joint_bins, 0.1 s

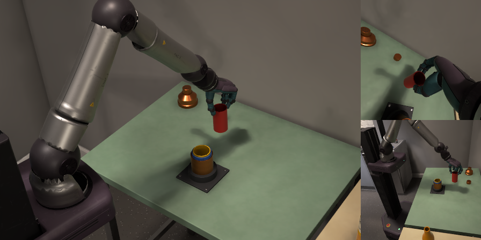R joints -2 40 2 97 -15 6 16, 638 48 162, 0 0 -100, 100 3 0, 39, tips 15 19 124, 24 74 125, 7 73 125, -10 41 58, -21 40 53. Torso joints 740. Base. Camera -317 -951 1183, 49 62 -61, 75 -66 -7

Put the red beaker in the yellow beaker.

135 116 132 141 128 127 125 66 128 128 128 128 128 128 128 128 128 127 129 127 128 128 128 128 128 128 128
